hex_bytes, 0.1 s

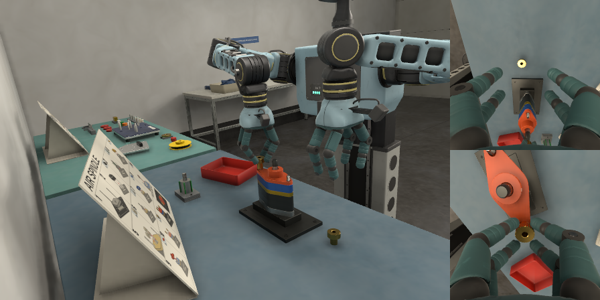R 61 278 800, 0 100 0, -98 0 -18, 14, tips 19 -15 132, 19 15 131, -19 15 131, -19 -15 131. L 201 241 593, 0 100 0, -85 0 -53, 59, tips 18 38 131, 19 -38 131, -19 -38 131, -19 38 131. Base. Camera 1297, -3 30 95, 99 11 0

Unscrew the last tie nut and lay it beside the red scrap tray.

8038008048057F6AD5E6880182A8028007E28018007D380380081F80080080080080080080078A800800800800800800800800800800800800800800800
